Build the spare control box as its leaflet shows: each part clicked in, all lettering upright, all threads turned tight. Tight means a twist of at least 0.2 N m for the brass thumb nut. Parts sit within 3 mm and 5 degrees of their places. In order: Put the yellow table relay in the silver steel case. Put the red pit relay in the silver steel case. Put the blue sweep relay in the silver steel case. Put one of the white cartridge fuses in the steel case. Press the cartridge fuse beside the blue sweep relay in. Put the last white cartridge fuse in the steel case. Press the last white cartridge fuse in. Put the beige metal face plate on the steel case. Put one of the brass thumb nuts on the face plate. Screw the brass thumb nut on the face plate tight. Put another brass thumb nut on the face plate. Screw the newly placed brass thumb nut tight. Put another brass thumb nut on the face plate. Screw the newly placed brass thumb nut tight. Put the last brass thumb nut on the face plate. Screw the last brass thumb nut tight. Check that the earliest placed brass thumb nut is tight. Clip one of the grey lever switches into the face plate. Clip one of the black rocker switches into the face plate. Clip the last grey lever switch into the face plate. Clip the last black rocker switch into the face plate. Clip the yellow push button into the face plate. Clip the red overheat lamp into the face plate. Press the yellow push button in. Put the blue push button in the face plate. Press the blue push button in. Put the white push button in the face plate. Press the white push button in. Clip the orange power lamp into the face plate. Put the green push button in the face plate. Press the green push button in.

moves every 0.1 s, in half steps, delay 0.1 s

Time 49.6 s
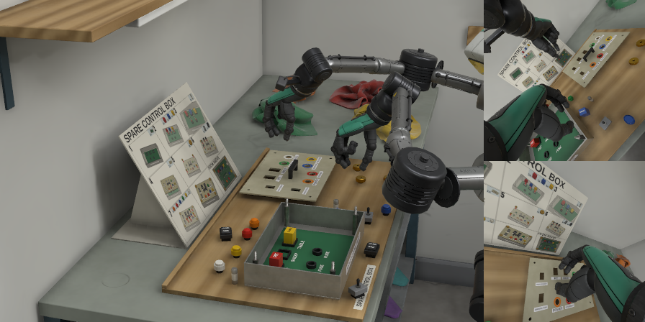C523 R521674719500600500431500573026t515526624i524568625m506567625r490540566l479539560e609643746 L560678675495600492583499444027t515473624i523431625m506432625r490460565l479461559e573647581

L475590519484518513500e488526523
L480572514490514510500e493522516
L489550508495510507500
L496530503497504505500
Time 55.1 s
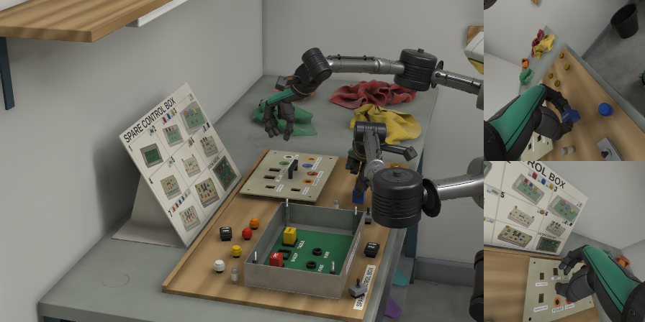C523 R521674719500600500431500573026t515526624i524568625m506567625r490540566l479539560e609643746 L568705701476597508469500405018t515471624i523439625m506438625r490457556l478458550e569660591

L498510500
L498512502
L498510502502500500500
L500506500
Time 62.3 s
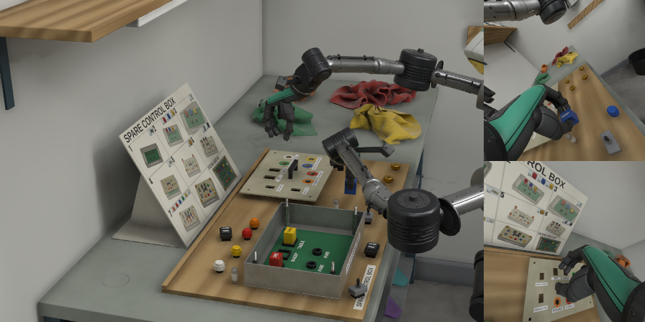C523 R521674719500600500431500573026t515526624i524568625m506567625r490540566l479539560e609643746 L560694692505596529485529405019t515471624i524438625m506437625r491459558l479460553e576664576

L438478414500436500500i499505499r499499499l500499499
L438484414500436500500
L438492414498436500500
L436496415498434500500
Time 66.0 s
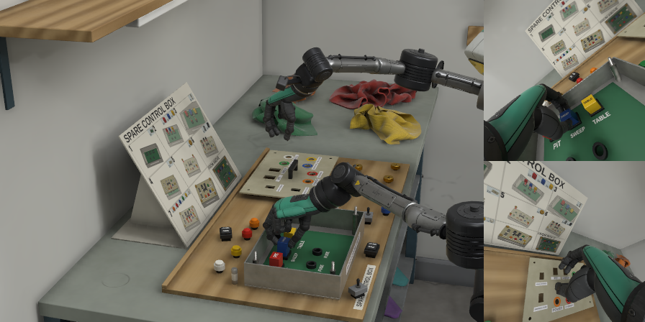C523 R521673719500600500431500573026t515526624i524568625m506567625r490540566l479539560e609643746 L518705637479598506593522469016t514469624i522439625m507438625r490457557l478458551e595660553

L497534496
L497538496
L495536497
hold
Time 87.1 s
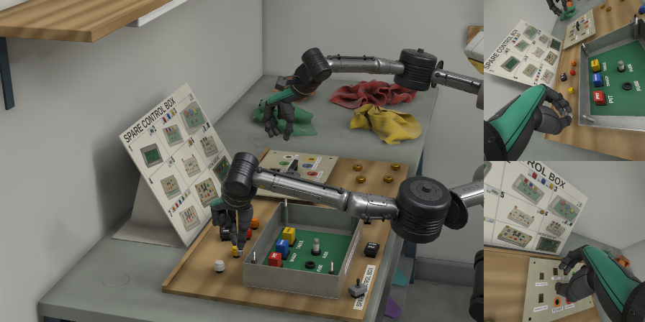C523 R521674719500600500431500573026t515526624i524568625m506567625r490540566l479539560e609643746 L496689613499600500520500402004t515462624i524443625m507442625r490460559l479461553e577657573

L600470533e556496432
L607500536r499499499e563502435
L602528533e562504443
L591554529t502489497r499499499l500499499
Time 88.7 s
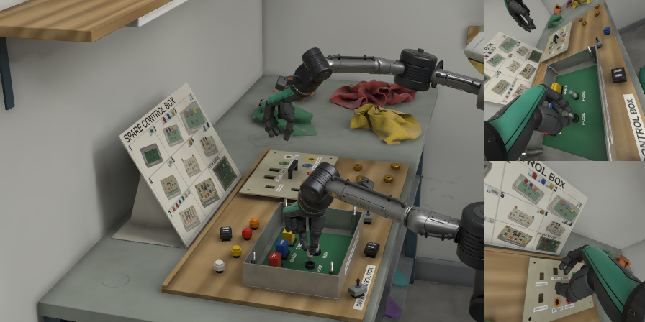C523 R521674719500600500431500573026t515526624i524568625m506567625r490540566l479539560e609643746 L531702624500600500521500402004t515462625i524443625m506442625r490458556l478459551e600659550

L502508500
L502508500
L500508500
L500508500
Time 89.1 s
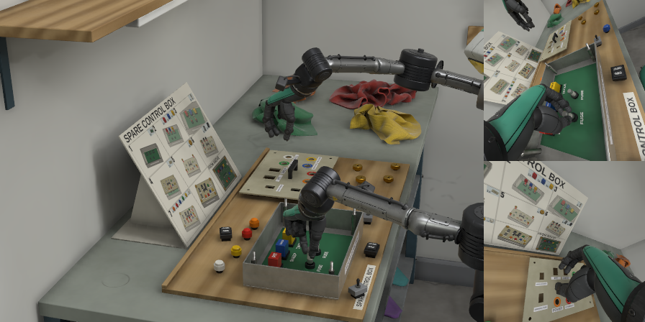C523 R521674719500600500431500573026t515526624i524568625m506567625r490540566l479539560e609643746 L531704624499600500521500402004t515462625i524443625m506442625r490458556l478459551e600659549

L500508500
hold
L500502500
hold
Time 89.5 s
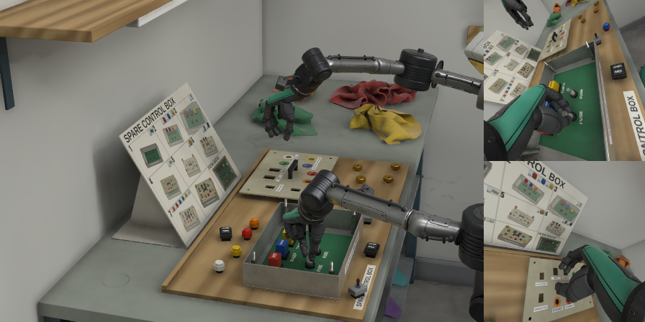C523 R521674719500600500431500573026t515526624i524568625m506567625r490540566l479539560e609643746 L531706624499600500521500402004t515462625i524443625m506442625r490458556l478459551e600659549

hold
hold
Lt501495498i499503499m500503499
Lt499500500i500501500m500501500
Lt500501500i500499500m500499500
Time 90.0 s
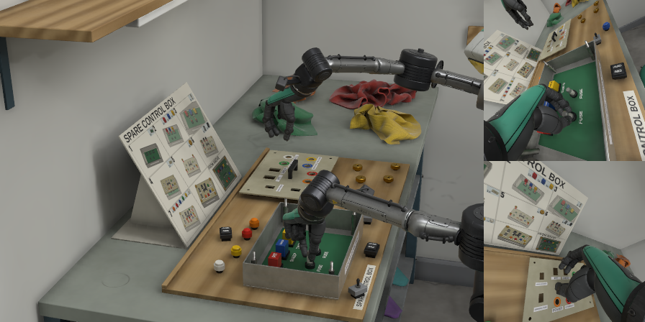C523 R521674719500600500431500573026t515526624i524568625m506567625r490540566l479539560e609643746 L531706624499600500521500402004t515462625i524443625m506442625r490458556l478459551e600659549

Lt500501500i500498500m500498500
Lt500501500i500497500m500497500
Lt500502500i500497500m500497500
Lt500509500i500492500m500492500r500500503l500500502
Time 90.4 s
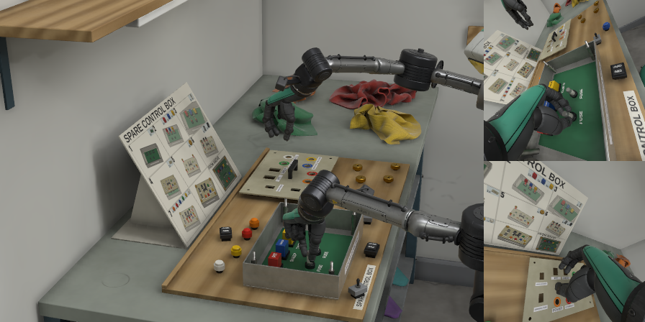C523 R521674719500600500431500573026t515526624i524568625m506567625r490540566l479539560e609643746 L531706624499600500521500402009t515464625i524441625m506440625r490458556l478459551e600659549

Lt500511500i500491500m500490500r500501504l500501503
Li499493500m500494500r500502507l501502506
Ll500501503
Lr500500504l500500502
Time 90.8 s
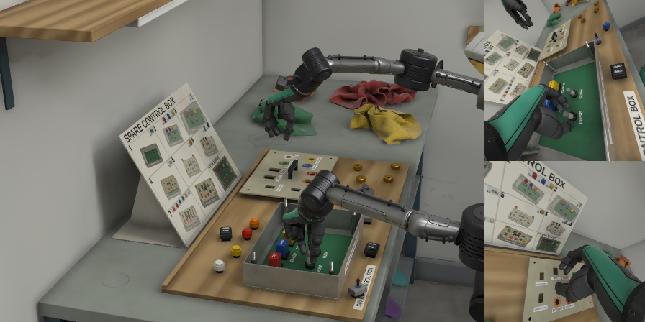C523 R521674719500600500431500573026t515526624i524568625m506567625r490540566l479539560e609643746 L531706624499600500521500402028t515474625i524432625m506430625r490459560l478460554e600659549

Lr500500502l500500502
Lr500500502
Lr500500502
Ll501500501
L500496500l501500501
L500494500
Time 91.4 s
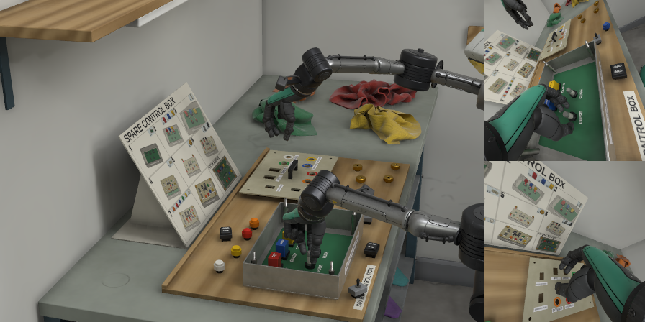C523 R521674719500600500431500573026t515526624i524568625m506567625r490540566l479539560e609643746 L531706624499600500521500402030t515475625i524431625m506430625r490460566l478460558e600659549

L502490502l500500501
L502484502
L500476502
L497474507
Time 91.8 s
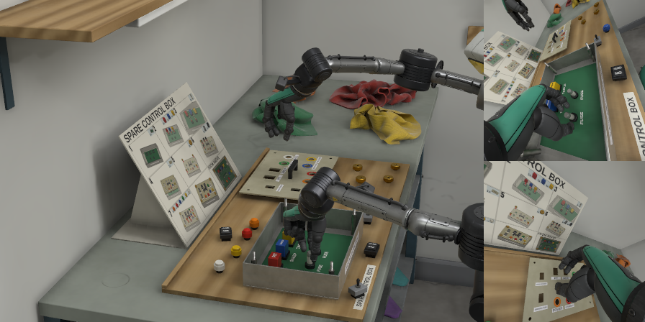C523 R521674719500600500431500573026t515526624i524568625m506567625r490540566l479539560e609643746 L531704624499600500521500402030t515475625i524431625m506430625r490460566l478460559e600659549

L496476513
L496482519500500498500
L494492524
L496498523
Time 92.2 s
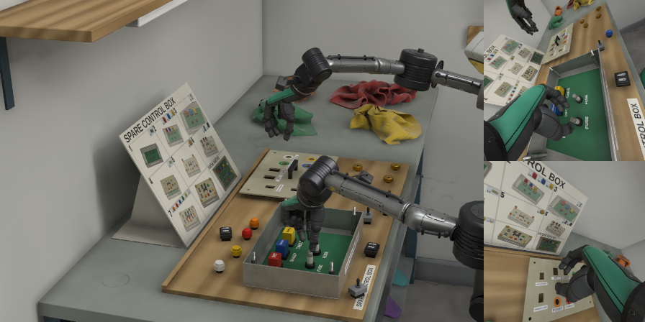C523 R521674719500600500431500573026t515526624i524568625m506567625r490540566l479539560e609643746 L531699627500600500521500402030t515475625i524431625m506430625r490460566l478460559e598659551

L497502515
hold
hold
hold
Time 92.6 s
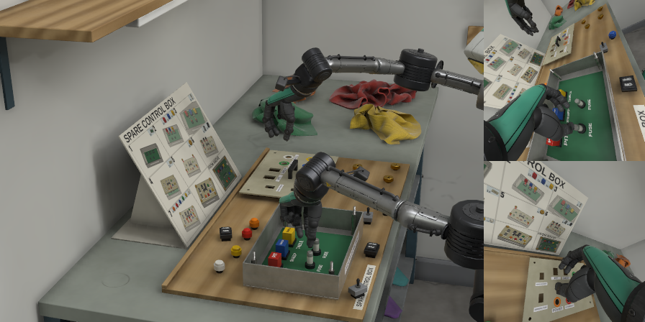C523 R521674719500600500431500573026t515526624i524568625m506567625r490540566l479539560e609643746 L530699630500600500521500402030t515475625i524431625m506430625r490460566l478460559e596659553

hold
L500506500
L500510500
L500512500
L500510500
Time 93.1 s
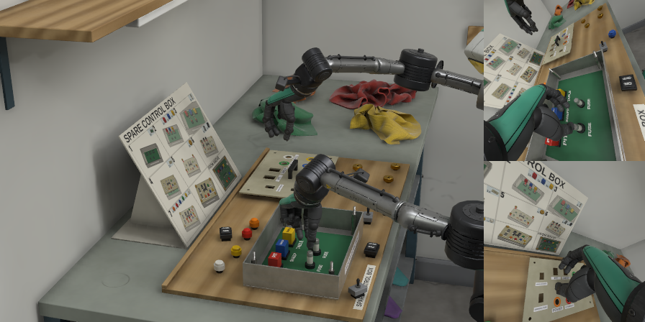C523 R521674719500600500431500573026t515526624i524568625m506567625r490540566l479539560e609643746 L530700630500600500521500402030t515475625i524431625m506430625r490460566l478460559e596660553

L500510500
L500512500
L502520502
L500526502
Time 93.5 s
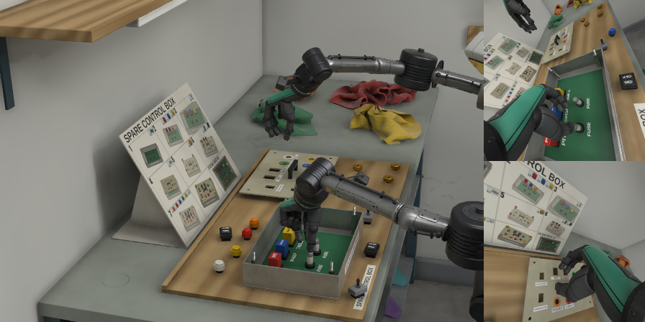C523 R521673719500600500431500573026t515526624i524568625m506567625r490540566l479539560e609643746 L530702630500600500521500402030t515476625i524431625m506430625r490460566l478460559e596660553

Lt499500499
hold
L500524498
hold
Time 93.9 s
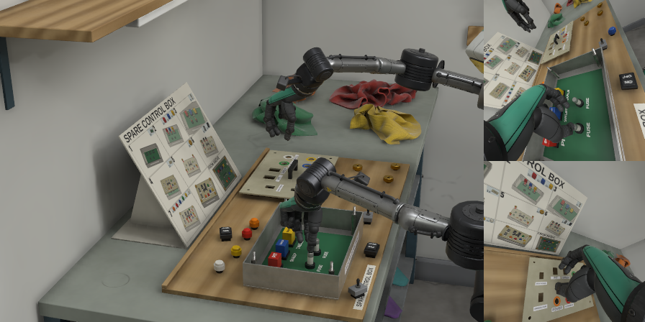C523 R521673719500600500431500573026t515526624i524568625m506567625r490540566l479539560e609643746 L530702630499600499521499402031t515477624i524431625m506430625r490460566l478460559e595660553

Lt499499501
L500530500
L500536500
L500538498t499498501
L498538498504502497500t500498502
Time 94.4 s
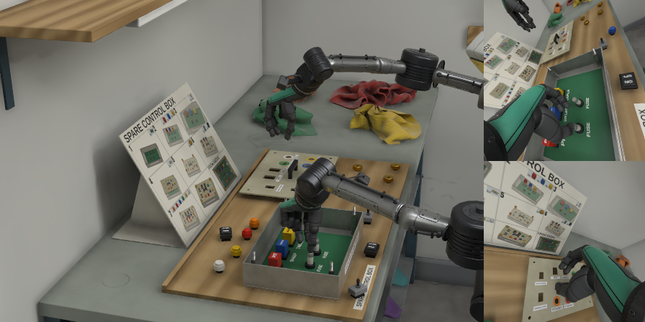C523 R522673719500600500431500573026t515526624i524568625m506567625r490540566l479539560e609643746 L530702630499600499521499402031t515477623i524431625m506430625r490460566l478460559e595660553

hold
L498538498
L497540496t499498501
L497538496
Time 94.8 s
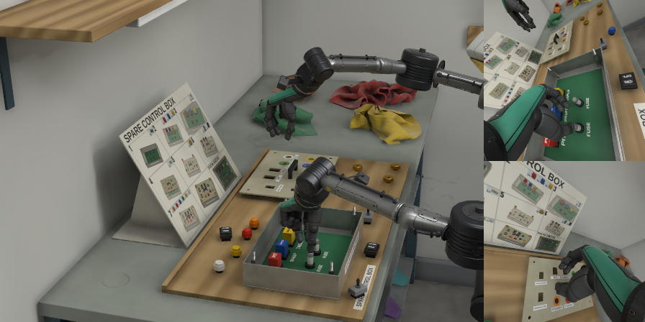C523 R522673719500600500431500573026t515526624i524568625m506567625r490540566l479539560e609643746 L530702630499600498521498402030t516476625i524431625m506430625r490460566l478460559e595660553

L500526498
L500510498
L500492498
L500478500t499500500
L502476500
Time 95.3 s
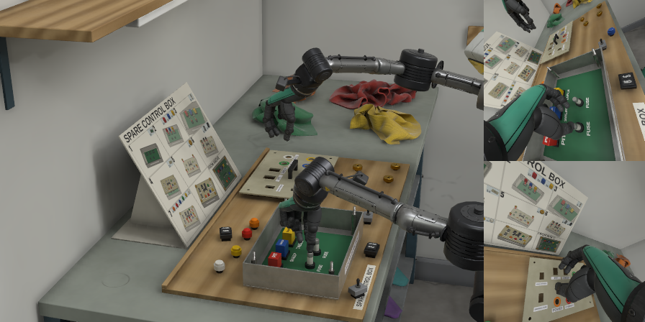C523 R521674719500600500431500573026t515526624i524568625m506567625r490540566l479539560e609643746 L530702630501600499520499402029t515474625i524431625m506430625r490460566l478460559e595660553

Lt500501499
hold
hold
hold
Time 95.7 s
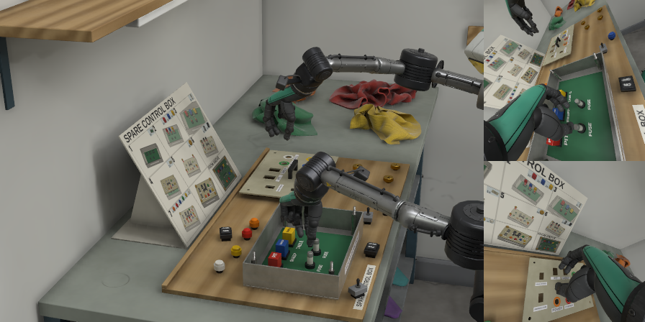C523 R521673719500600500431500573026t515526624i524568625m506567625r490540566l479539560e609643746 L530698630500600500520500402029t514475625i524431625m506430625r490460566l478460559e596660553

hold
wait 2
L500502500
hold
hold
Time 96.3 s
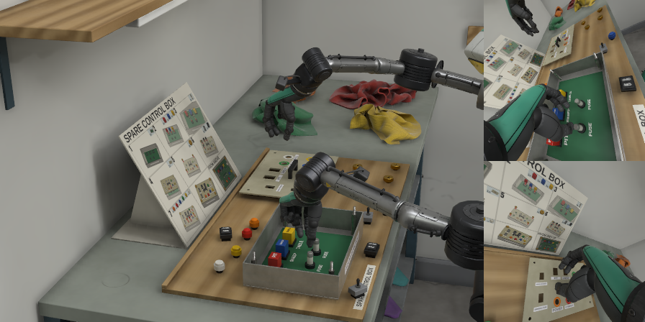C523 R521673719500600500431500573026t515526624i524568625m506567625r490540566l479539560e609643746 L530699630500600500520500402030t514475624i524431625m506430625r490460566l478460559e596660553

hold
R502488502 L501488504e498488500
R509476504500498500500 L501476514500496500500e495488503
R533472514500488500500 L500468539500488500500
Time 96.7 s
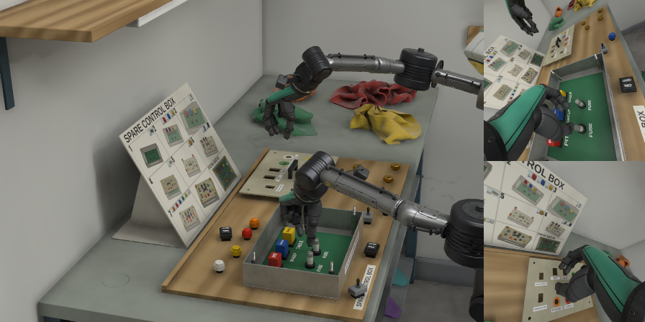C523 R521672719500600500431500573026t515526624i524568625m506567625r490540566l479539560e609642746 L530697630500600500521500402030t514475624i524431625m506430625r490460566l478460559e595659553

R560476523500476500500 L499468569500482500500
R582484535498468498500 L501472596498476500500
R596494542498462498500 L501480608498472500500
R602502543500458498500e589518601 L500486612500470502500
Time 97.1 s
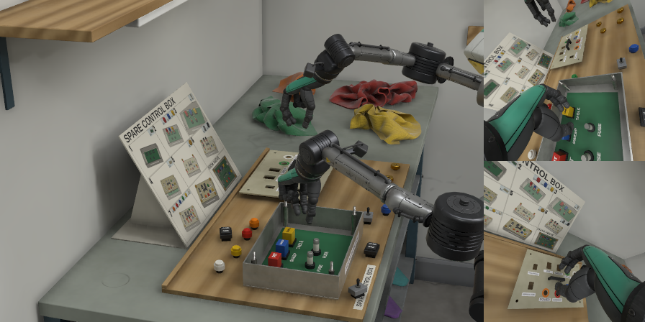C523 R535667724499600500419500559026t515526624i524568625m506567625r490540566l479539560e617642760 L530691646501600499535499406030t514475624i524431625m506430625r490460566l478460559e589658558

R604506543500458498500e597520591 L500490612500470502500
R604508541500458498500e603524579 L500492612500470502500
R604512543500458498500e612528570 L500496612500470500500
R602510543498458498500e621520558 L498494613502470500500
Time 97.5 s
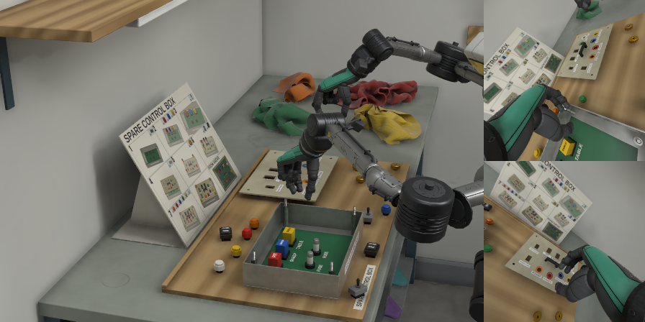C523 R558669733499600501405499531026t515526624i524568625m506567625r490540566l479539560e638647779 L530689671500600499555499417030t514475624i524431625m506430625r490460566l478460559e577657572

R604514543497460496500 L500498612500470502500
R602512541500460498500 L500498612500470502500
R598512540500460498500 L500502612500470502500e473484611
R584510534498466498500 L498504613500470502500e482482616
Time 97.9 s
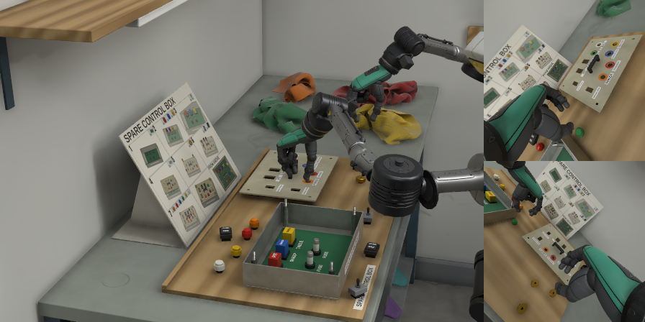C523 R580672742499600501400499502026t515526624i524568625m506567625r490540566l479539560e665651789 L530689696501600500572499431030t514475624i524431625m506430625r490460566l478460559e569654594

R569510527498472498500 L498504613500470502500e492486622
R547508519500480498500 L497508611500470500500e502492626
R527504511500488498500 L497508611500470500500e516492633
R513502506 L497514609500470502500e531496635
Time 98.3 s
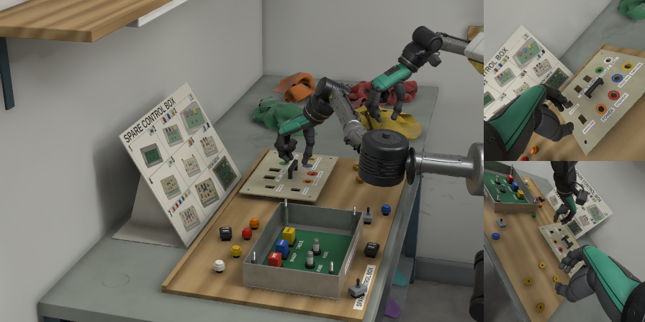C523 R593673747500600500401500483026t515526624i524568625m506567625r490540566l479539560e686653788 L530689720501600500586499449030t514475624i524431625m506430625r490460566l478460559e567651620

L496518605500470502500e545502634
L499526588500476502500e550508619
L499530567500482502500
L497526537500488502500
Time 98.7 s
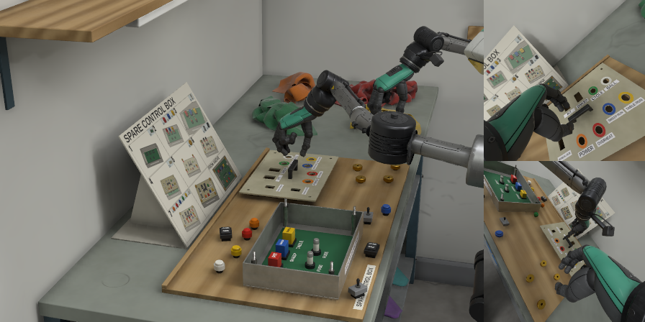C523 R594674747500600500402500482026t515526624i524568625m506567625r490540566l479539560e689653788 L531694741500600500594500466030t514475624i524431625m506430625r490460566l478460559e576651648

L498524511
L498514500
L498506498
hold
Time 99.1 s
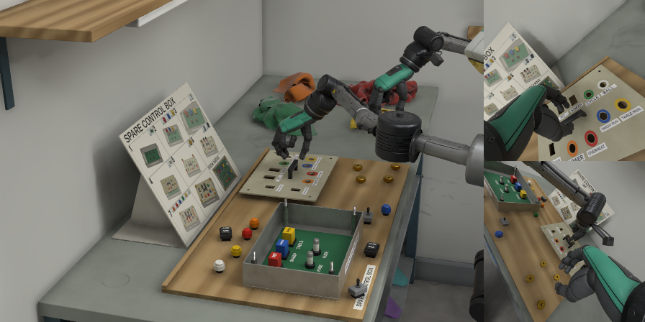C523 R594674747500600500402500482026t515526624i524568625m506567625r490540566l479539560e689653788 L530698744500600500595500469030t514475624i524431625m506430625r490460566l478460559e581653655

hold
L502508498
L502516498
L500524498502500498500
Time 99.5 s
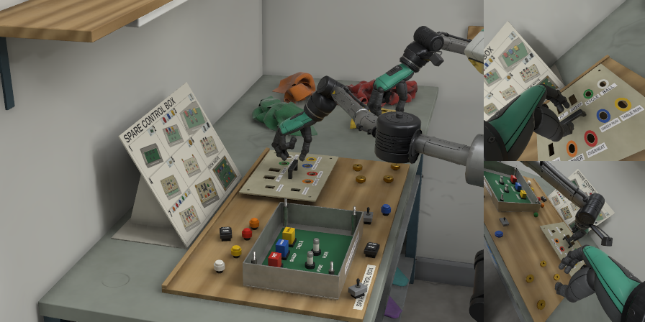C523 R594674747500600500402500482026t515526624i524568625m506567625r490540566l479539560e689653788 L530699744500600500595500469030t514475624i524431625m506430625r490460566l478460559e581654655

L502526500
L502522500
L502516500
hold
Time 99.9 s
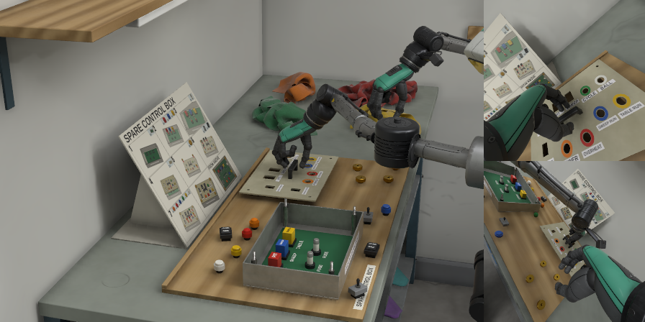C523 R594674747500600500402500482026t515526624i524568625m506567625r490540566l479539560e689653788 L530704744501600500595499470030t514475624i524431625m506430625r490460566l478460559e581656655

hold
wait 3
L498498498
hold
L500498500
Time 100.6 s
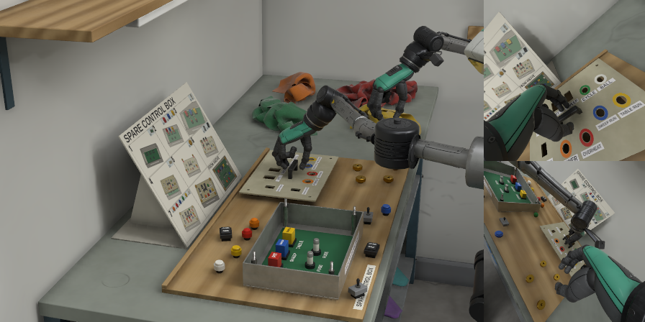C523 R594674747500600500402500482026t515526624i524568625m506567625r490540566l479539560e689653788 L530705744501600500595499469030t514475624i524431625m506430625r490460566l478460559e581657655

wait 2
Lt501497500i500503500m500503500
Lt501495500i500505500m500505500
Li500505500
Lt500496500i500505500m500505500
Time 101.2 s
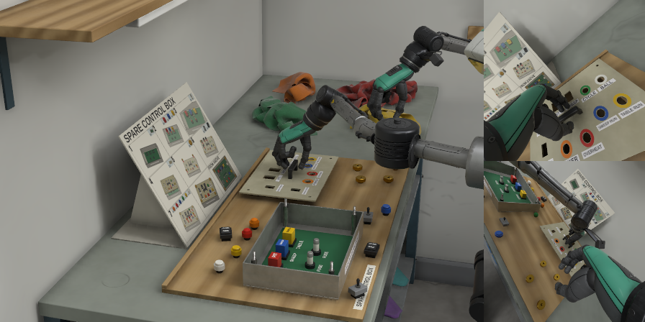C523 R594674747500600500402500482026t515526624i524568625m506567625r490540566l479539560e689653788 L530705744501600500595499470025t515473624i524434625m506433625r490460566l478460559e581657655

Lt500496500i500505500m500505500
Lt500496500i500505500m500505500
Lt500496500i500506500m500505500
Lt500496500i500504500m500505500
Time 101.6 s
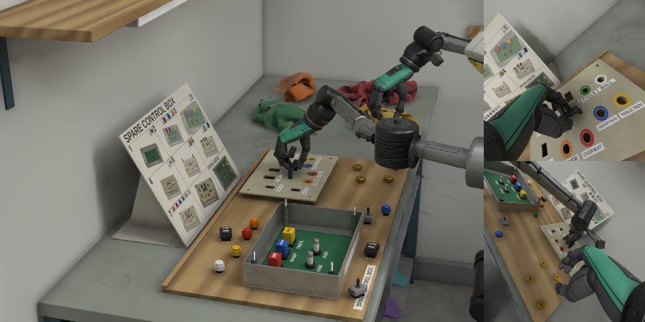C523 R594674747500600500402500482026t515526624i524568625m506567625r490540566l479539560e689653788 L530705744501600500595499469013t515468624i524440626m506439625r490460566l478460559e581657655

Lt500496500i500500499m500505500
Lt500496499i499504499m500502499
Lt501488496i499507498m500504497r500500497l501500498
Lt502481492i498511496m500508495
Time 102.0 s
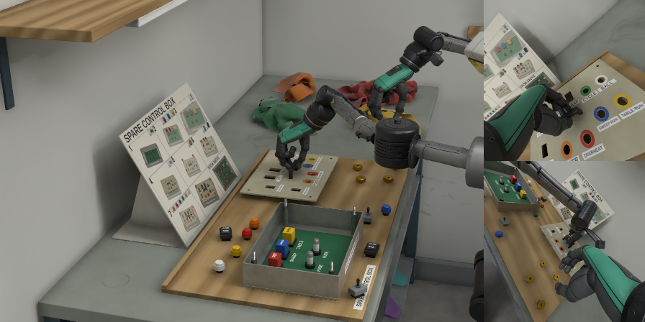C523 R594674747500600500402500482026t515526624i524568625m506567625r490540566l479539560e689653788 L530705744501600500595499469009t515466625i524442626m506442626r490460566l478460559e581657655

Lt502480492i498511496m500509495r500500497l501500497
Li498512496m499509496r500500497
Li498511496l500500498
Lr500500497l500500498
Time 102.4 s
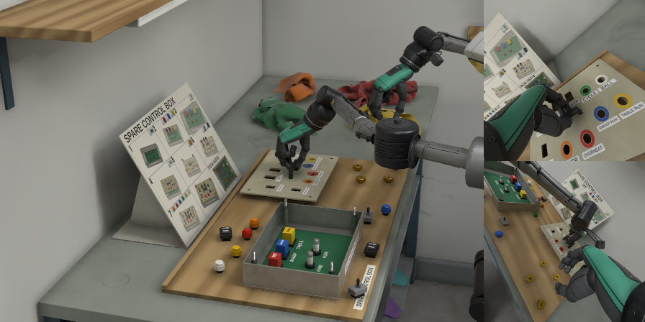C523 R594674747500600500402500482026t515526624i524568625m506567625r490540566l479539560e689653788 L530705744501600500595499470007t516465624i524443626m506443625r490460562l479460556e581657655

Lt502480493l500499498
Lr500499497l500499498
hold
L500490498r500499497l500499498
L500478498
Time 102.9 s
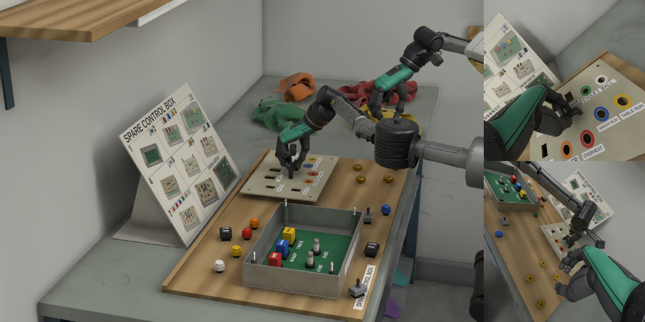C523 R594674747500600500402500482026t515526624i524568625m506567625r490540566l479539560e689653788 L530705744501600500595499470007t515465624i524443626m506443625r490459558l478459553e581657655

L501456494
L502436481r500499499l500499499
L502424457500498502500e472464452
R502498498 L503426432e462460422
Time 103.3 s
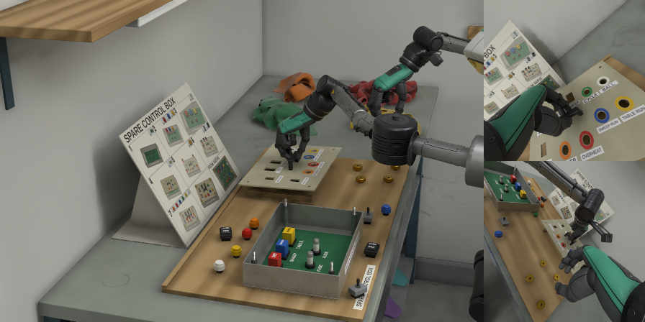C523 R594674748500600500402500482026t515526624i524568625m506567625r490540566l479539560e689653788 L530695741500600500595500470007t515465624i524443626m506442625r490458556l478458551e579654652

L503438412500500502500r500499499e459468404
L503450402e463480397
L504462395e471486396
L505468393500500500500e480490390
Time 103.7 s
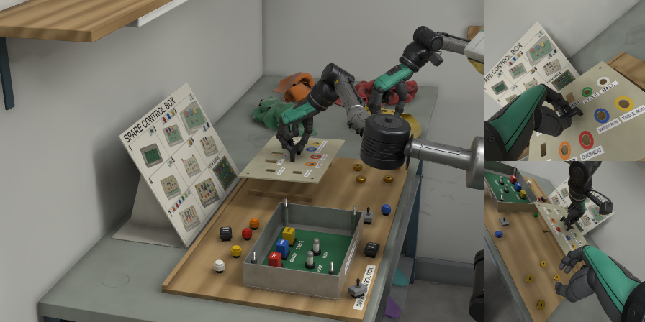C523 R594674747500600500402500482026t515526624i524568625m506567625r490540566l479539560e689653788 L530684722499600501595502470007t515465624i524443626m506442625r490457556l478458551e570647633

L505472393e489490394
L505476393500500500500e497496394
L503478393e506500395
L503480391500502502500e512504398
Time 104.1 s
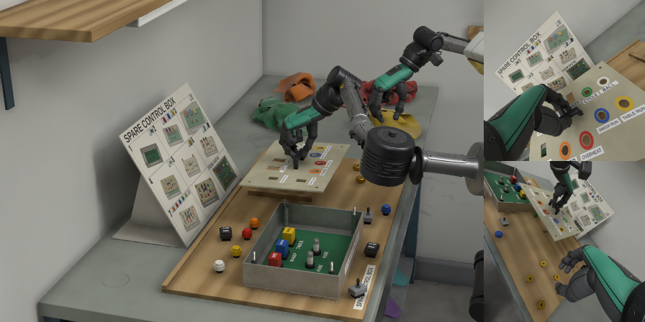C523 R594674747500600500402500482026t515526624i524568625m506567625r490540566l479539560e689653788 L531679699498600502595503470007t515465624i524443626m506442625r490457556l478458551e567646610

L505484391e521504398
L505488391e529504398
L503486393500500502500e536506403
L505488391e544512404
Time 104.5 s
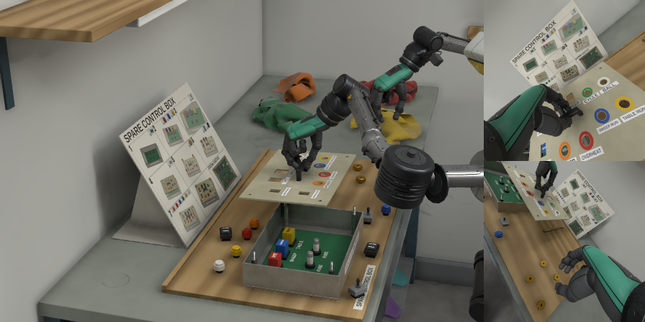C523 R594674747500600500402500482026t515526624i524568625m506567625r490540566l479539560e689653788 L531677676496600502595504469007t515464624i524443626m506442625r490457556l478458551e571647587

L505492391e551510408
L503494393500500500500e558510413
L504498397500500502500e564512420
L503500404e565514428
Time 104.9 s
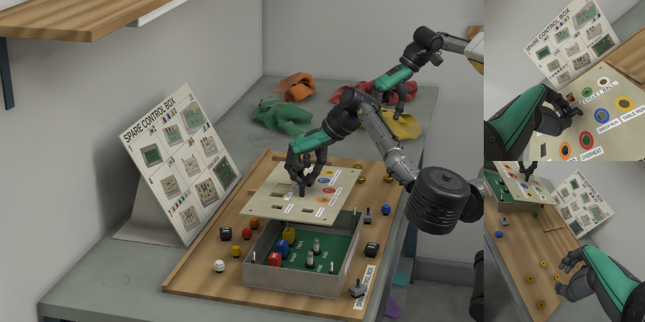C523 R593674747500600500402500482026t515526624i524568625m506567625r490540566l479539560e689653788 L531676653495600503595506469007t515464624i524443626m506442625r490457556l478458551e582650567

L504506420e558510444
L502508440
L503508465
L503512483
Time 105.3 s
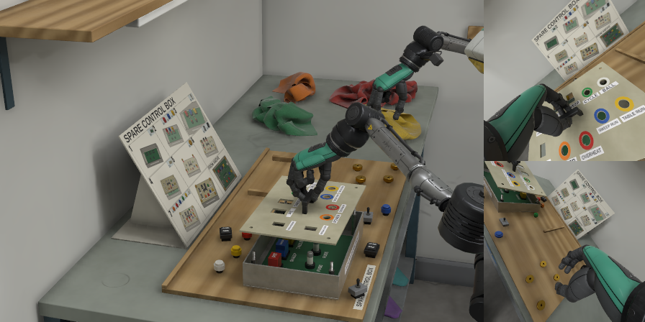C523 R594674747500600500402500482026t515526624i524568625m506567625r490540566l479539560e689653788 L531678637494600503595506469007t515465624i524443626m506442625r490457556l478458551e594652554

L501504496
hold
L502494500500500502500
hold
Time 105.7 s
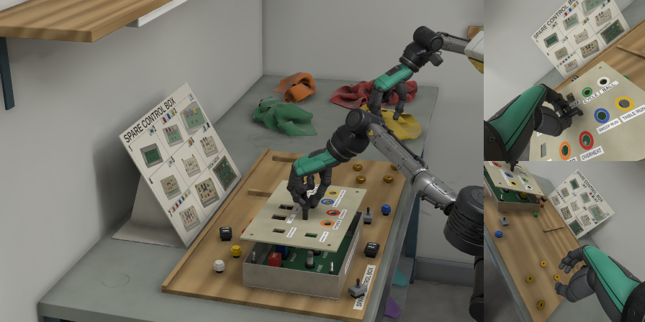C523 R593674747500600500402500482026t515526624i524568625m506567625r490540566l479539560e689653788 L531680636494600503595506469007t515464624i524443626m506442625r490457556l478458551e596653552

hold
hold
hold
L502496502
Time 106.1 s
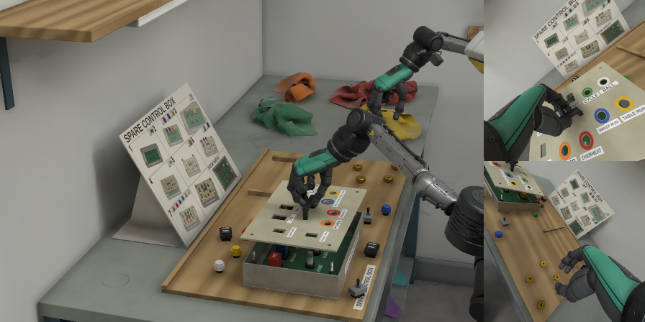C523 R594674747500600500402500482026t515526624i524568625m506567625r490540566l479539560e689653788 L531680635494600503595507469007t515464624i524443626m506442625r490457556l478458551e596653552

hold
hold
hold
hold
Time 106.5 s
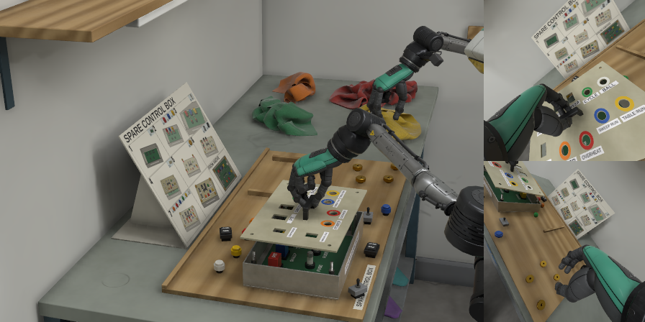C523 R594674747500600500402500482026t515526624i524568625m506567625r490540566l479539560e689653788 L532680636494600503595507469007t515464624i524443626m506442625r490457556l478458551e596653552

L502498500500498500500
L502502500
L502506502500496502500
L502512500502496502500
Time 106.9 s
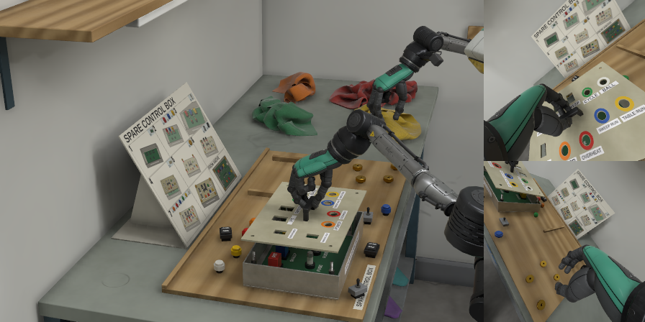C523 R594674747500600500402500482026t515526624i524568625m506567625r490540566l479539560e689653788 L532681636494600503595507470007t515464624i524443626m506442625r490457556l478458551e596653552

L502516500502496502500
L502518500t504480493m500510495
L502516502
L502508500
